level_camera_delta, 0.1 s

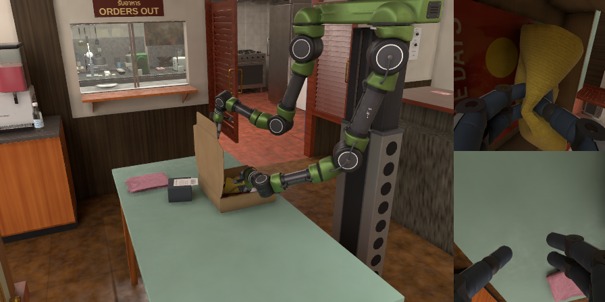R -85 620 1944, -22 97 -10, 16 -6 -98, 37, tips 0 -27 146, 12 27 147, -12 27 147. L 54 729 1542, -31 63 71, -23 -77 59, 0, tips 0 8 144, 12 -9 147, -12 -6 146. Base. Camera 805, -1 34 94, 100 2 0

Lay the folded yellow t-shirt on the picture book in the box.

R500500500500500500501t500500500i500500500m500500500 L499493500513500506500t500475485i500523488m500521489 B500500500
